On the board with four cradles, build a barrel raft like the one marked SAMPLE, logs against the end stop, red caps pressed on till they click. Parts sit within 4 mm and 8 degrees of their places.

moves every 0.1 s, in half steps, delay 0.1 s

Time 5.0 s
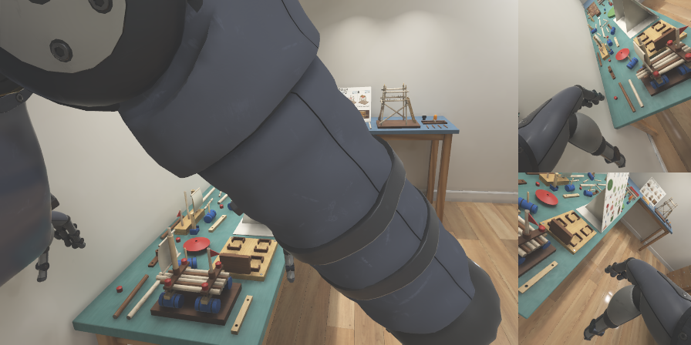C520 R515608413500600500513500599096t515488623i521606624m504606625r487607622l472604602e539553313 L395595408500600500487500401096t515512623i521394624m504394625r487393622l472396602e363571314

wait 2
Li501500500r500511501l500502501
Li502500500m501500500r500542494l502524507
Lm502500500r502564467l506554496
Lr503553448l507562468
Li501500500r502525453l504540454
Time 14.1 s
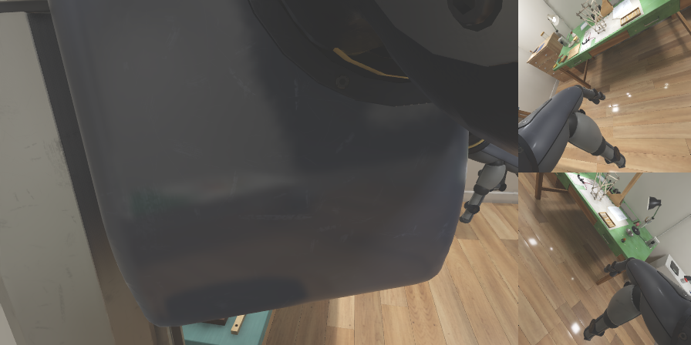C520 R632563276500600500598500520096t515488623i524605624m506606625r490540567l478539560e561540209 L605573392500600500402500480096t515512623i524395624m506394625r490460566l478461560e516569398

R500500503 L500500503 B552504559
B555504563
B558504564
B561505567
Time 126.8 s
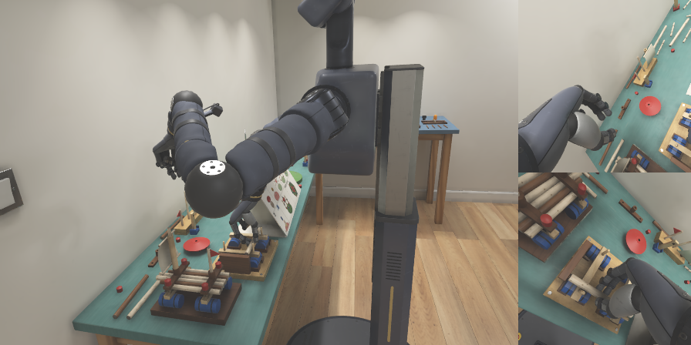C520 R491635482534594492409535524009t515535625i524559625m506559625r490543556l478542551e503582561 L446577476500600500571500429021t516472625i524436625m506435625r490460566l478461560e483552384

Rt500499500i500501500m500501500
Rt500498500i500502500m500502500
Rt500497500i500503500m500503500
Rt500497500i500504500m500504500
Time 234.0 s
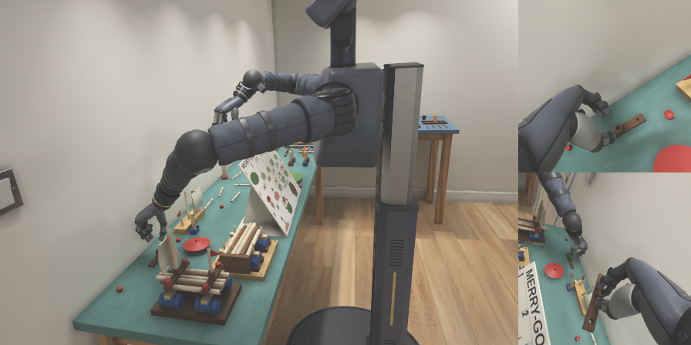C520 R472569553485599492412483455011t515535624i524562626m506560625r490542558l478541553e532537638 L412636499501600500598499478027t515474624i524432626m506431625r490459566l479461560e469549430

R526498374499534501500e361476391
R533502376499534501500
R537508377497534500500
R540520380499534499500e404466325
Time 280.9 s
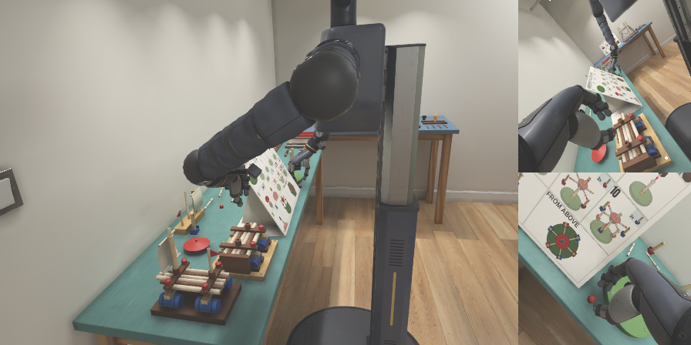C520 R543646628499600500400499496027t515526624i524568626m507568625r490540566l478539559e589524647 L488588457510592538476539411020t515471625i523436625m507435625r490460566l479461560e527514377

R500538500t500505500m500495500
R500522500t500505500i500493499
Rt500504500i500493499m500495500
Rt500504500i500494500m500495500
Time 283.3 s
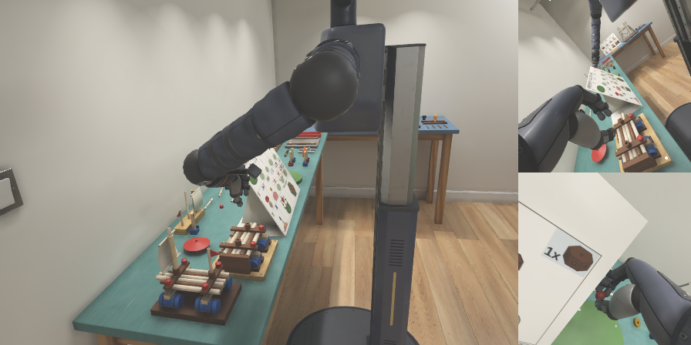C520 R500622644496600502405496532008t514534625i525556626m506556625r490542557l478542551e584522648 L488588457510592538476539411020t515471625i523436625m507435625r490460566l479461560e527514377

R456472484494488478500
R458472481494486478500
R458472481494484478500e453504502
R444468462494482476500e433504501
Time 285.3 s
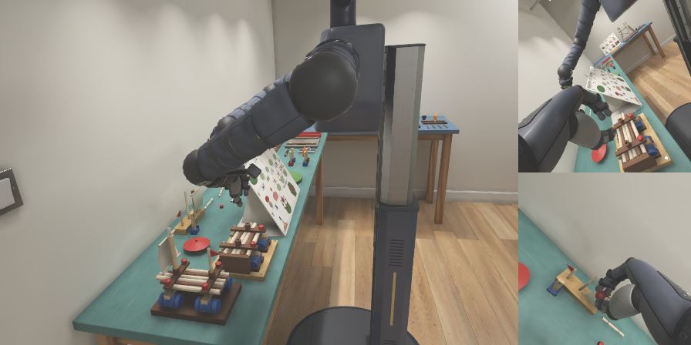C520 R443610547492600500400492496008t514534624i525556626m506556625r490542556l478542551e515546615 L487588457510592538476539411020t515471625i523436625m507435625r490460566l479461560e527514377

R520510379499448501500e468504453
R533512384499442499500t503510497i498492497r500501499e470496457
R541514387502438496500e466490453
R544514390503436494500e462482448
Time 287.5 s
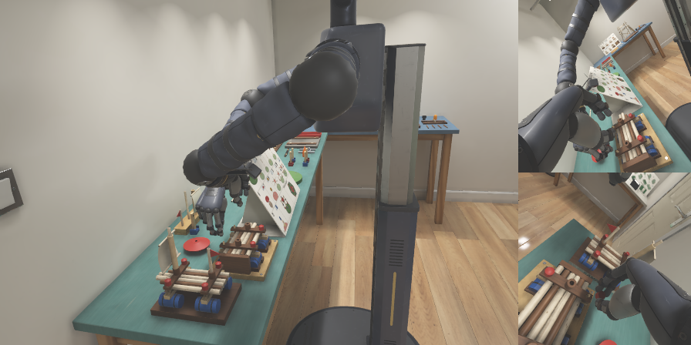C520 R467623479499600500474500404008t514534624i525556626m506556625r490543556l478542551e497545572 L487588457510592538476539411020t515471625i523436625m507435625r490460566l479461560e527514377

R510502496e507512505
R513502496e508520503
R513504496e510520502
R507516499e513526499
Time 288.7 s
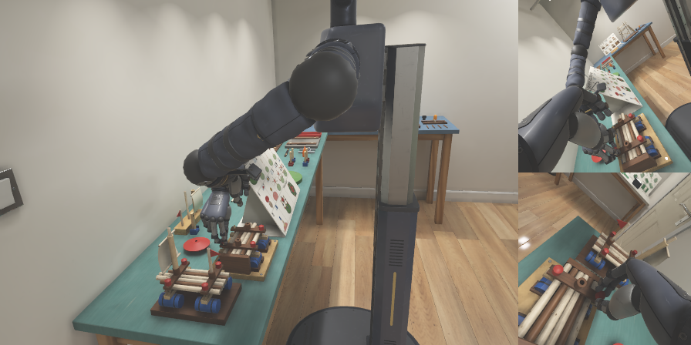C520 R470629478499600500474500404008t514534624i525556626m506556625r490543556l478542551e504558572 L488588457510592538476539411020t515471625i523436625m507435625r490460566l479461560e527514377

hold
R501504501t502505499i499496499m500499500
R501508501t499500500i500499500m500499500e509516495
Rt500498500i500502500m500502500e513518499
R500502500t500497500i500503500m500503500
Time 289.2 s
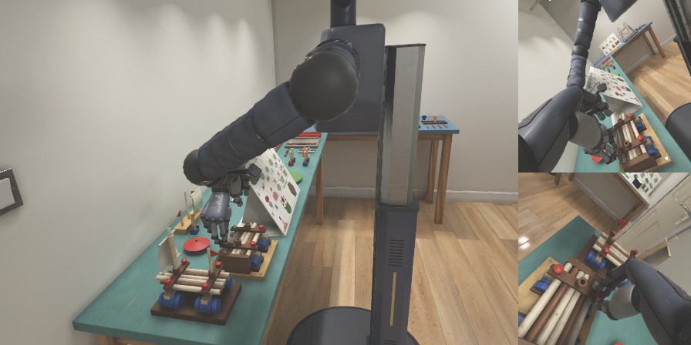C520 R470630478499600500474500404009t514533625i525557626m506557625r490543556l478542551e505560572 L488588457510592538476539411020t515471625i523436625m507435625r490460566l479461560e527514377

Rt501497500i500504500m500505500
Rt501496500i500507500m500506500r500499502l500499501
Rt501498500i499506500r500497503l501497503
Ri499504500r500498506l500498505
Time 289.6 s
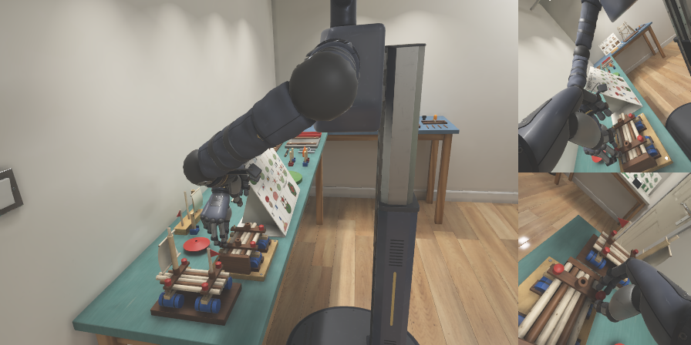C520 R470630478499600500473500404019t515529625i525562626m506562625r490542556l478541551e505560572 L488588457510592538476539411020t515471625i523436625m507435625r490460566l479461560e527514377

Rr500499504
Rr500500503l500500503e504506499
R500498500r500500502l500501503
R501498501r500500502e508512500
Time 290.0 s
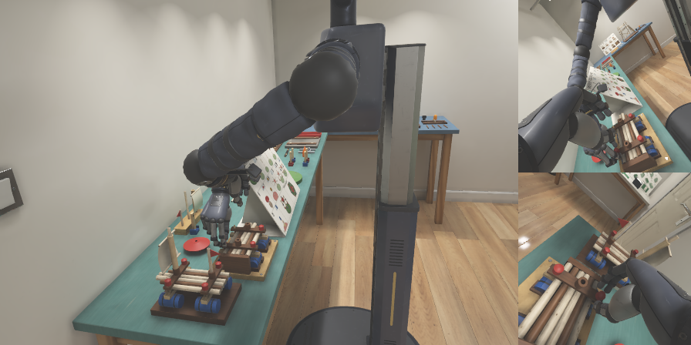C520 R470630478499600500474500404021t515529625i524565626m506564625r490541562l478539556e506561571 L488588457510592538476539411020t515471625i523436625m507435625r490460566l479461560e527514377

R500496500r500500502l501500502e510514499
R501494501r500500502e508512500
R500482500r500500502e507510502
R500476497r500500502l500500501e501504501
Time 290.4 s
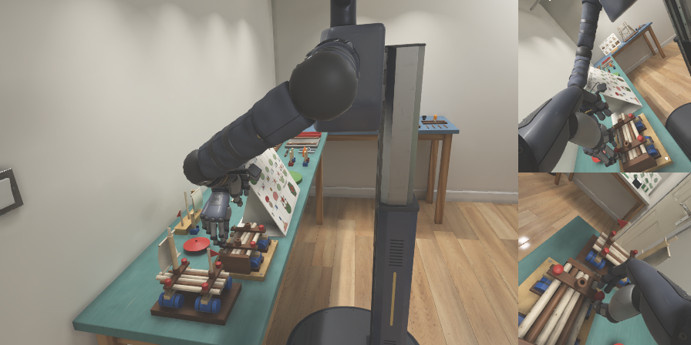C520 R470629478499600500474500404021t515529625i524565626m506564625r490540564l479539558e508563572 L488588457510592538476539411020t515471625i523436625m507435625r490460566l479461560e527514377

R494480484
R487490471
R493500477
R498508491
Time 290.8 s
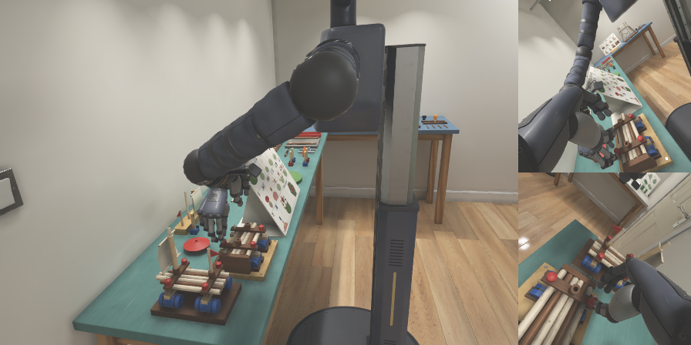C520 R468626474499600500474500404021t515529625i524565626m506564625r490540566l479539559e507563568 L488588457510592538476539411020t515471625i523436625m507435625r490460566l479461560e527514377

R500514500
R501514501
R501522504t500501499
R501526504t500501500
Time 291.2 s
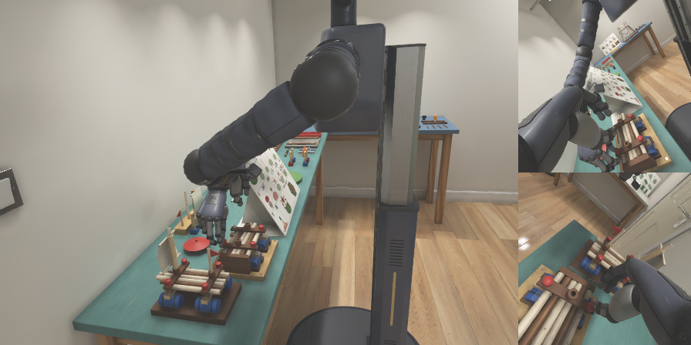C520 R468627473499600500474499404021t515529624i524565626m506564625r490540566l479539559e508563567 L488588458510592538476539411020t515471625i523436625m507435625r490460566l479461560e527514377

R500526506t500501500
hold
R500524506
Rt501501501
R500522503
R500502503 L497500497
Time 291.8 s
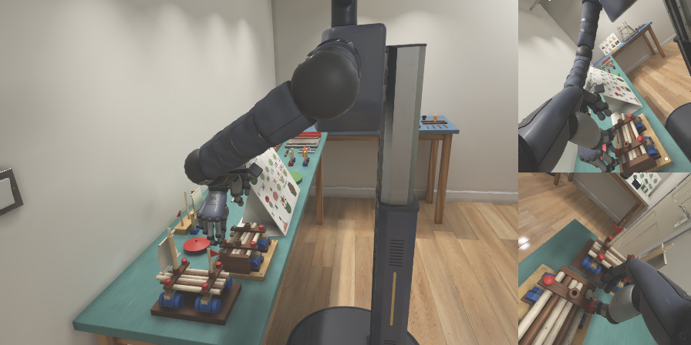C520 R468627474499600500474500404020t515529624i524565626m506564625r490540566l479539559e507563566 L488588458510592538476539411020t515471625i523436625m507435625r490460566l479461560e527514377

R500480506
R504454526 L497500500
R513440550
R518446570
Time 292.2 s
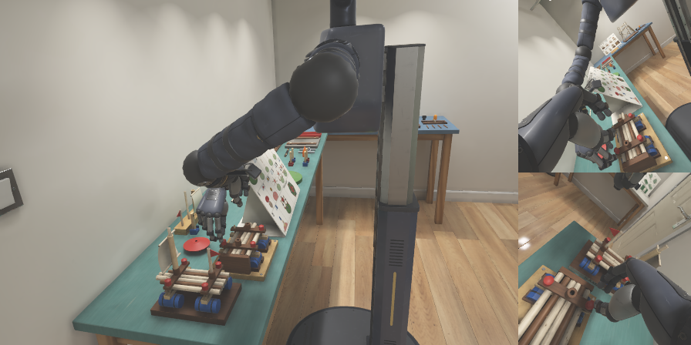C520 R469621477499600500474500404020t515530625i524565626m506564625r490540566l479540559e506561575 L487588457511592538476539411020t515471625i523436625m507435625r490460566l479461560e527514377

R520456576
R515468562e505482565
R509478540
R505490520
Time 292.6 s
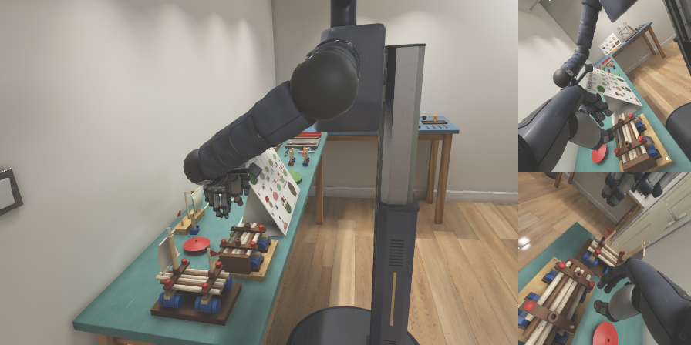C520 R473612492498600500473499404020t515530625i524565626m506564625r490540566l479540559e508558590 L488588458510592538476539411020t515471625i523436625m507435625r490460566l479461560e527514377

hold
hold
hold
B500500504
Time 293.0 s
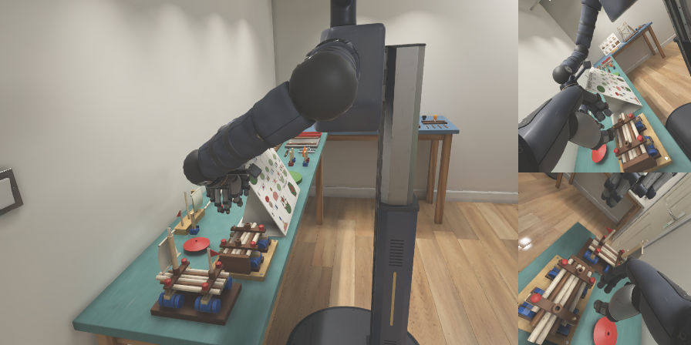C520 R473611493499600500474500404020t515530625i524565626m506564625r490540566l479540559e508558590 L488588457510592538476539411020t515471625i523436625m507435625r490460566l479461560e527514377

B500500516
B499500533
R502500496 L502500496 B499500548
L503500494501498501500 B499500558
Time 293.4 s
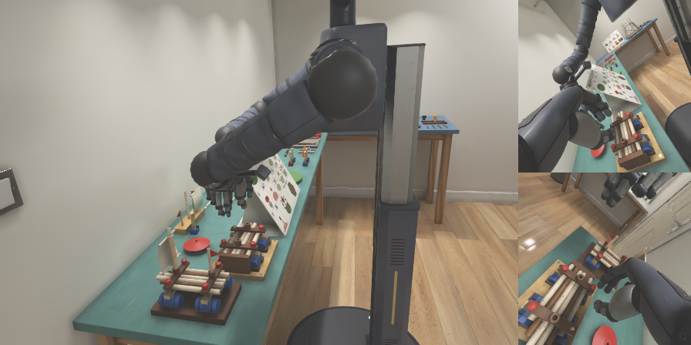C520 R475611484499600500482500402020t515530625i524565626m506564625r490540566l479540559e501558584 L493588450507592538484539409020t515471625i523436625m507435625r490460566l479461560e539514373

B499500565
B499500567
B499500563
B499500555
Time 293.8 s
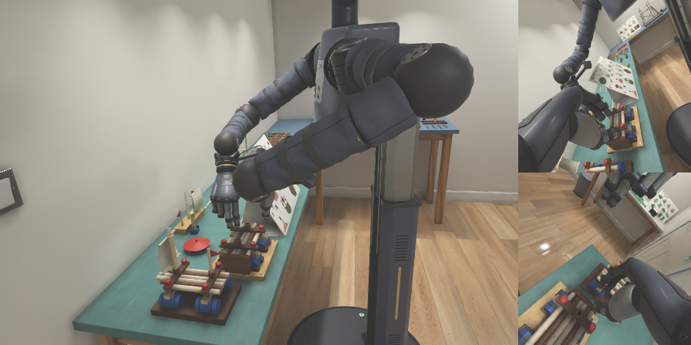C520 R483611464499600500502500400020t515530625i524565626m506564625r490540566l479540559e488558567 L507588434498592539503539408020t515471625i523436625m507435625r490460566l479461560e568514369

B499500544
B500500529
B500500512
R497500503 L496500504
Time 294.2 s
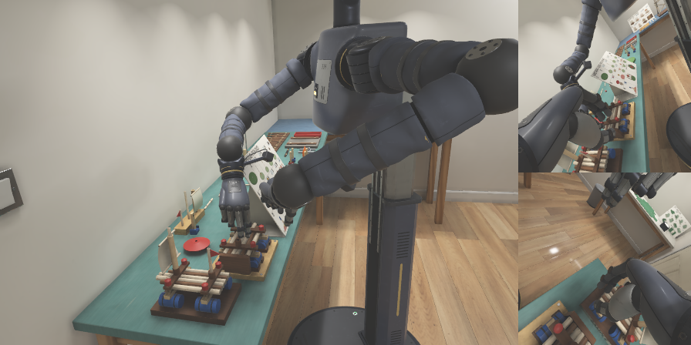C520 R488611455499600500512500401020t515530625i524565626m506564625r490540566l479540559e483558558 L514588427494592539512539409020t515471625i523436625m507435625r490460566l479461560e581514368

hold
hold
R501498501
hold
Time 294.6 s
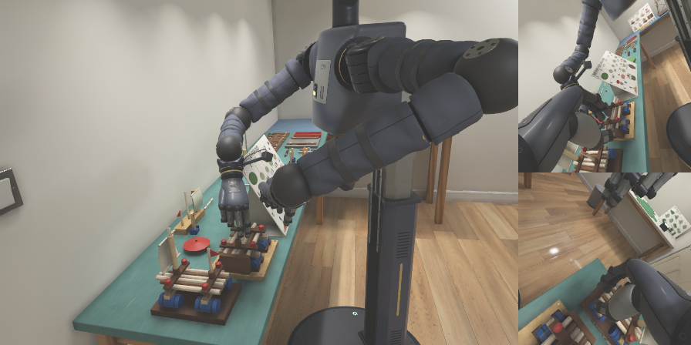C520 R487611456499600500512500401020t515530625i524565626m506564625r490540566l479540559e483558559 L514588428495592539512539409020t515471625i523436625m507435625r490460566l479461560e580514368

R500500500
hold
hold
hold
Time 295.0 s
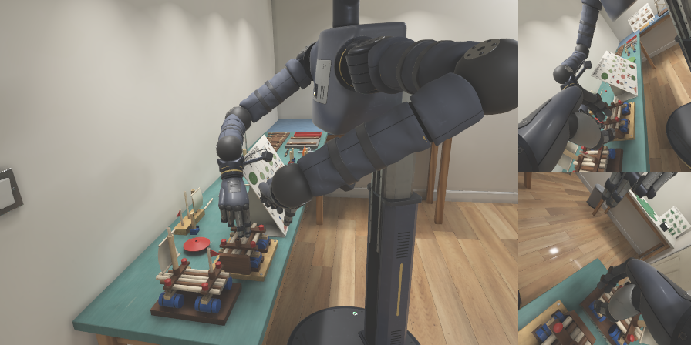C520 R487611456499600500511500401020t515530625i524565626m506564625r490540566l479540559e483558559 L514588428495592539512539409020t515471625i523436625m507435625r490460566l479461560e580514368

R493494528t500497499i500502499m500503500
R486488559500498500500t500496499i500503499m500504500
R477484588t500496500
R473482608500498500500i500502500
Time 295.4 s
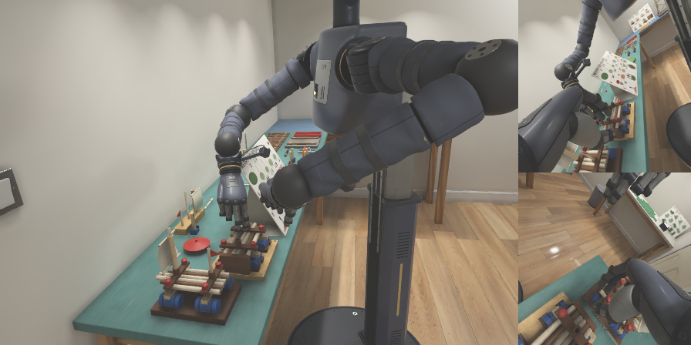C520 R484609467499600500512500401026t515527624i524567625m506567625r490540566l479540559e482556570 L514588428495592539512539409020t515471625i523436625m507435625r490460566l479461560e580514368

R471480617501496499500
R471480617
R471484617500496497500
R471488617e530462602
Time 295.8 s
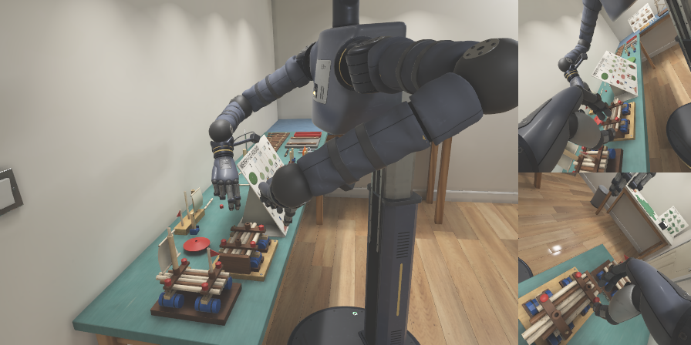C520 R478604493499600499515500401027t515526625i524568625m506568625r490540566l479540559e486550594 L514588428495592539512539409020t515471625i523436625m507435625r490460566l479461560e580514368

R470492619501496499500e536460597
R471498620501494499500e544466587
R471500620e548470578
R470500619501496499500e550470571
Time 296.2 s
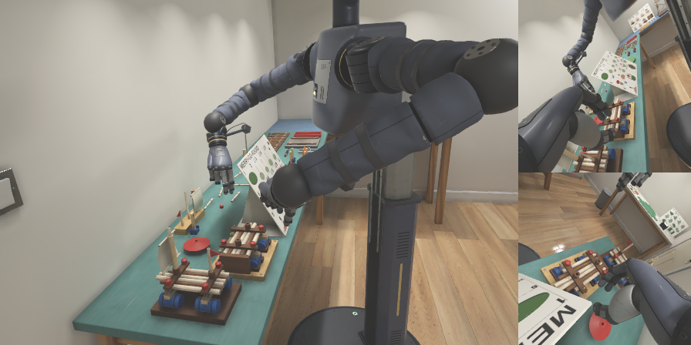C520 R472603516500600499518499402027t515526625i524568625m506568625r490540566l479540559e493543610 L514588428495592539512539409020t515471625i523436625m507435625r490460566l479461560e580514368

R470504619501494499500e549472561
R471514617500494500500e547478549
R473530613500496500500e542488538
R472546609501496499500e531494526
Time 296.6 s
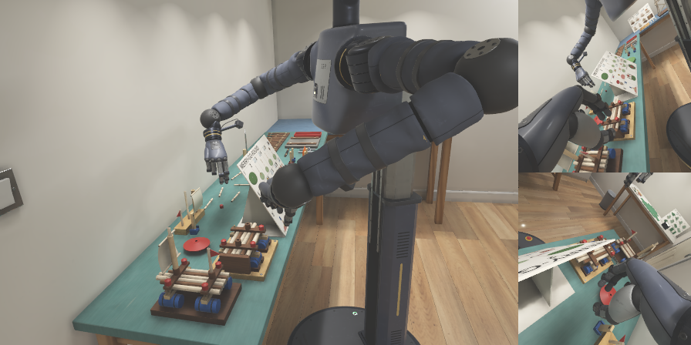C520 R465607545500600499521499402027t515526625i524568625m506568625r490540566l479540559e506537626 L514588428495592539512539409020t515471625i523436625m507435625r490460566l479461560e580514368

R474560602501496499500
R475570598
R477576594501496501500
R477578591501496501500
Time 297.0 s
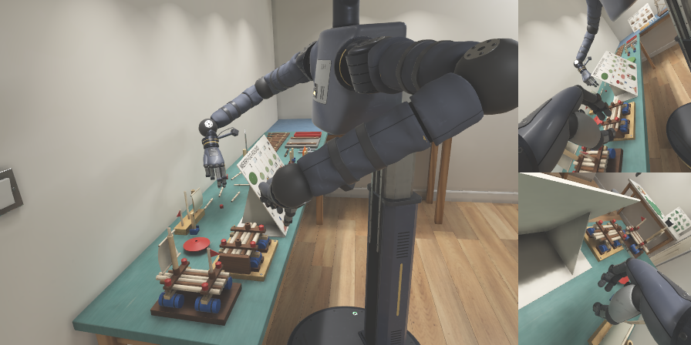C520 R459622568500600499524500403027t515526625i524568625m506568625r490540566l479540559e510540627 L514588428495592539512539409020t515471625i523436625m507435625r490460566l479461560e580514368

R479576584500496500500
R482570578
R486554562
R489536542503498500500
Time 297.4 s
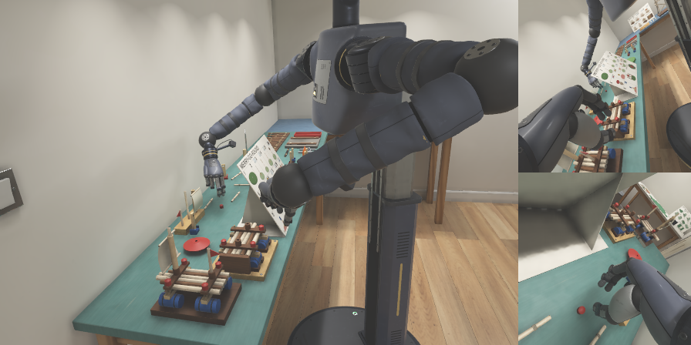C520 R456635583500600499525499403027t515526625i524568625m506568625r490540566l479540559e510545624 L514588428495592539512539409020t515471625i523436625m507435625r490460566l479461560e581514368

R495518521
hold
R500500500
hold
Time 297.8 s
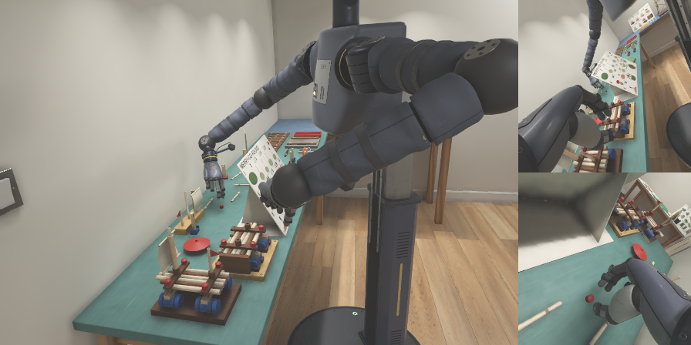C520 R455639587500600500526500403027t515526625i524568625m506568625r490540566l479540559e508548622 L514588428495592539512539409020t515471625i523436625m507435625r490460566l479461560e580514368

R500502500
R499518499
R499536496e488516481
R499546496e487522474
R500548500t500505500i500497500m500496500e490528471
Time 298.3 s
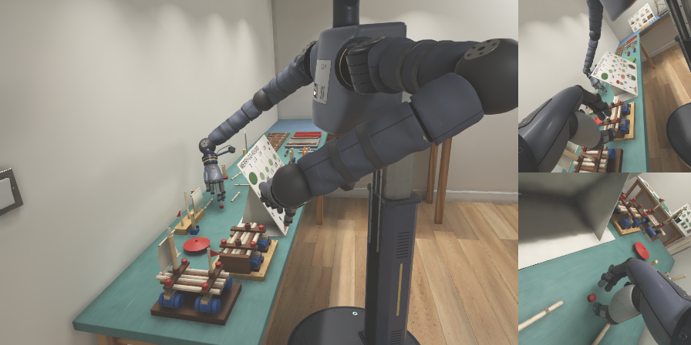C520 R454644587500600500526500403027t515526625i524568625m506568625r490540566l479540559e506552618 L514588428495592539512539409020t515471625i523436625m507435625r490460566l479461560e580514368

R503538500t500506500i500496500e493522477
R500522500t500506500m500495500
Rt500505500i500496500m500495500
R500502500t500505500i500496500m500495500
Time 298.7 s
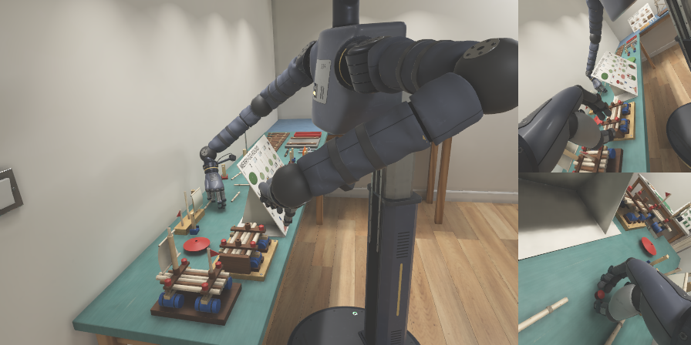C520 R454651587500600500526500403018t515531625i524564625m506563625r490540566l479540559e505555614 L514588428495592539512539409020t515471625i523436625m507435625r490460566l479461560e580514368

R500502500t500505500i500496500m500495500
Rt500505500i500496500m500495500
Rt500506499i500495500m500495500
Rt499501499i500501500m500495500
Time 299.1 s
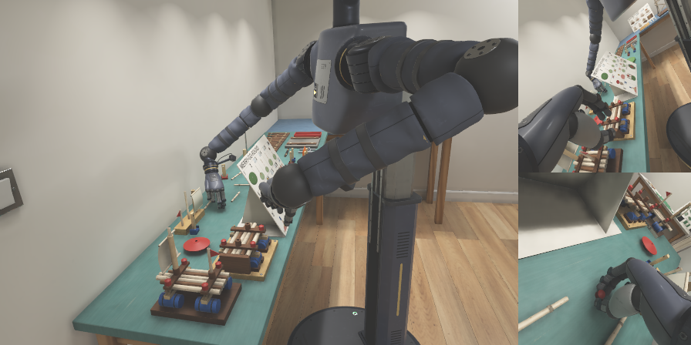C520 R454651587500600500526500403010t516534625i524560625m506558625r490540566l479540559e505555614 L514588428495592539512539409020t515471625i523436625m507435625r490460566l479461560e580514368

Rt500506498i499499499m500499499
Rt500510497i499497498m500499498r500500498l500500498
R500498500t501512496i499495498m500499498r500500497l501500497
R501478499t501510497m500498499
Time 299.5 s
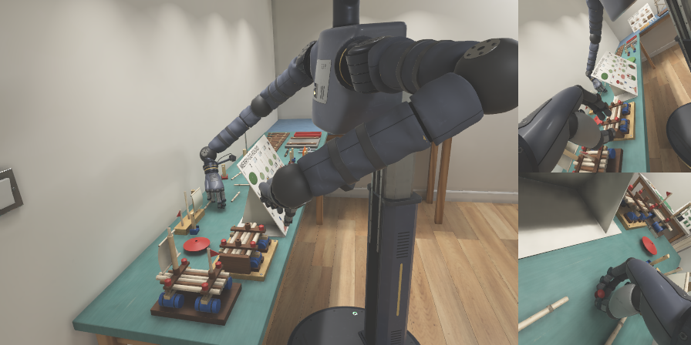C520 R454651587500600500526500403008t515536624i524561625m506556625r490540565l478540558e505555614 L514588428495592539512539409020t515471625i523436625m507435625r490460566l479461560e580514368

R500454497i499494499r500500497l501501498
R496428490499506501500t501507498i499493498r500500497l500500498
R495410477500512500500l500500498
R493398463500518500500r500500497l500500498
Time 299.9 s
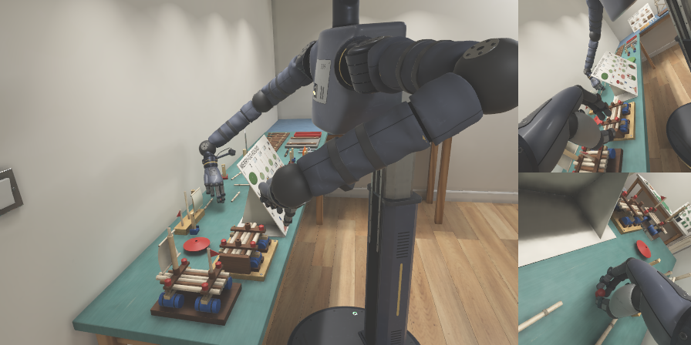C520 R454639585500600500523500403007t515537624i525561626m506556625r490540561l479540555e509547623 L514588428495592539512539409020t515471625i523436625m507435625r490460566l479461560e580514368

R492392453500522500500e516442539
R490390450499524499500r500501497l500501498e513444532
R490390447499526499500e511452525
R490390447499526499500e508458517
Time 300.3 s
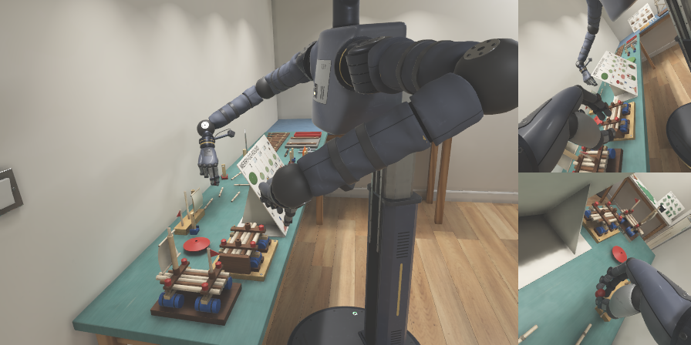C520 R452615575500600500506500400007t515537624i525561625m506556625r491541558l479541553e512535630 L514588428495592539512539409020t515471625i523436625m507435625r490460566l479461560e581514368

R491390446499526499500t502508498i498493498r499501498l500501498
R492394440500528500500
R492400432500530500500
R497420416499534499500
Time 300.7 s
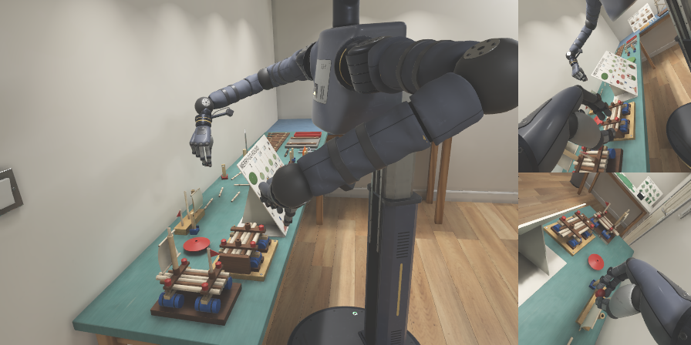C520 R450591562500600501486501401007t515537624i524561625m506556625r490542556l478542551e512528632 L514588428495592539512539409020t515471625i523436625m507435625r490460566l479461560e580514368

R505444401499538499500
R521472392500540500500
R540492389500542500500
R555500388499542501500
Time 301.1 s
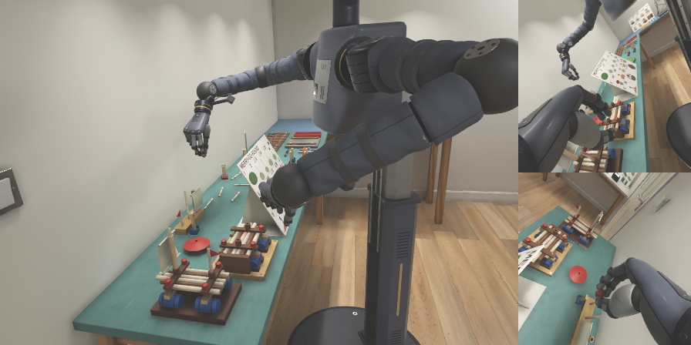C520 R453581540500600501458501409007t515537624i524561625m506556625r490542556l478542551e504529627 L514588428495592539512539409020t515471625i523436625m507435625r490460566l479461560e580514368

R562502393499542501500e447528448
R563510397500544500500
R562522401500546500500
R554550414499548501500
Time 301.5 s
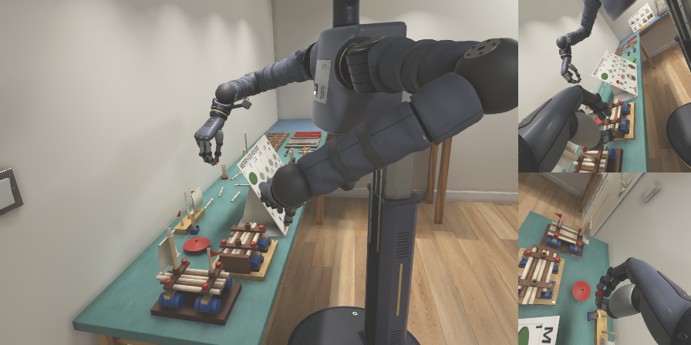C520 R467583516500600501432501427007t515537624i524561625m506556625r490542556l478542551e492539611 L514588428495592539512539409020t515471625i523436625m507435625r490460566l479461560e580514368

R543578431499546501500
R529602458499540501500
R517616480499532501500e522574456
R506612495500524500500
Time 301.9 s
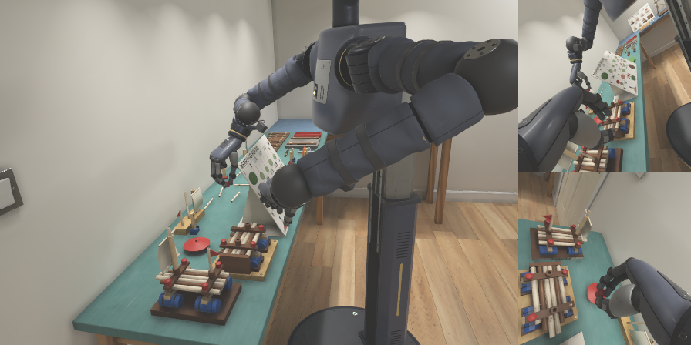C520 R475601503500600500412500453007t515537624i524561625m506556625r490542556l478542551e492557596 L514588428495592539512539409020t515471625i523436625m507435625r490460566l479461560e580514368

R500598500500518500500
R499576501500512500500
R501552501
R501528501501502501500
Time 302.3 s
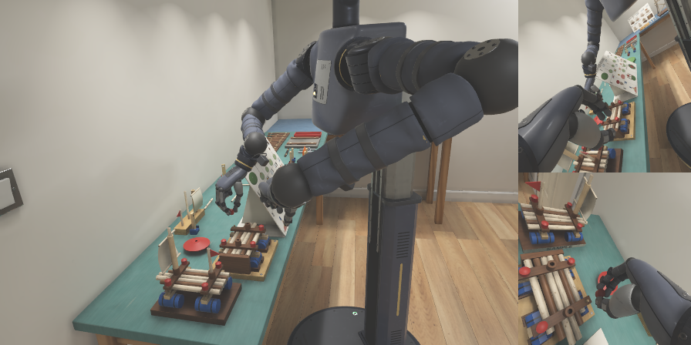C520 R475621503501600500407500464007t515537624i524561625m506556625r490542556l478542551e497565593 L514588428495592539512539409020t515471625i523436625m507435625r490460566l479461560e581514368

hold
hold
hold
R501500501
R506502503t503508498i498492498m500499500r500501500
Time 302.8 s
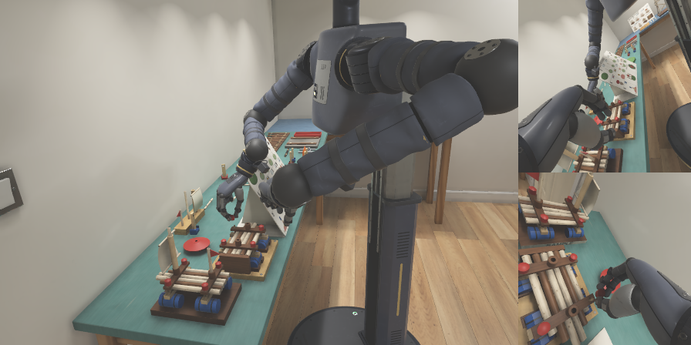C520 R476623503500600500407500464007t515537624i524561625m506556625r490542556l478542551e497566593 L514588428495592539512539409020t515471625i523436625m507435625r490460566l479461560e581514368

R507504505
R506506503
R503516503e500500500
R501526501e503502497
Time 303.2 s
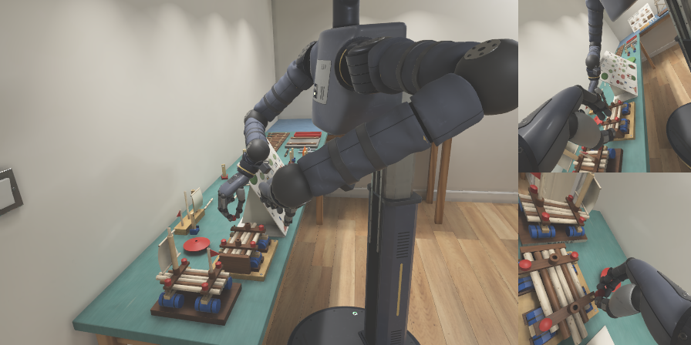C520 R477624503500600500407500464007t516536625i524561626m506555625r490543556l478542551e498566593 L514588428495592539512539409020t515471625i523436625m507435625r490460566l479461560e581514368

R499522499
R500514500
R500510500
R500508500
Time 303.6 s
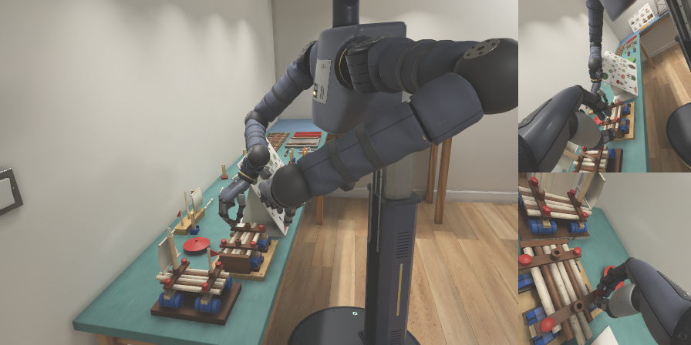C520 R477629503500600500407500464007t516536625i523561626m506555625r490543556l478542551e499567593 L514588428495592539512539409020t515471625i523436625m507435625r490460566l479461560e580514368

hold
R500502500t501508497
hold
hold
